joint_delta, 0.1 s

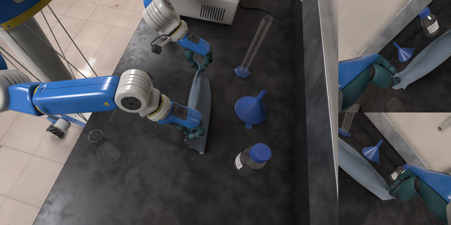R joints 49 31 -27 67 37 -57 10, 772 -200 113, 16 -1 -99, 96 24 15, 0, tips 16 44 122, 21 56 124, 4 56 123. L joints 63 24 -59 75 22 -78 75, 716 36 112, 15 4 -99, -96 -24 -15, 0, tips 17 -43 123, 22 -57 125, 4 -55 124. Torso joints 722. Camera 813 -440 658, -19 44 -88, 91 41 1

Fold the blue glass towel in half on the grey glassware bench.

R453538492605486439536500t501512495i499490496m500499500 L475511504577513442519500t500487495i499510496m500504498
